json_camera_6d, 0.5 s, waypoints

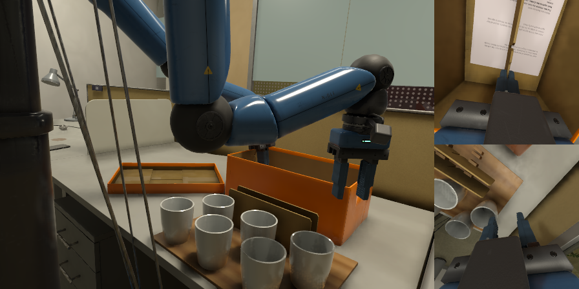R 264 94 545, -5 98 21, 100 4 5, 40. L 166 84 971, 10 99 7, -68 12 -73, 2. Base. Camera 387, 5 -98 -21
{"right": {"position": [0.264, 0.094, 0.545], "rotation": [-0.040, -0.215, 0.976, 0.998, 0.041, 0.050], "gripper": 0.040}, "left": {"position": [0.166, 0.084, 0.971], "rotation": [0.730, -0.023, -0.683, -0.676, 0.123, -0.727], "gripper": 0.002}, "base": [0.000, 0.000, 0.000]}

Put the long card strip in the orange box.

{"right": {"position": [0.262, 0.094, 0.548], "rotation": [-0.061, -0.222, 0.973, 0.997, 0.038, 0.072], "gripper": 0.040}, "left": {"position": [0.166, 0.090, 0.973], "rotation": [0.730, -0.024, -0.683, -0.676, 0.125, -0.726], "gripper": 0.000}, "base": [0.000, 0.000, 0.000]}
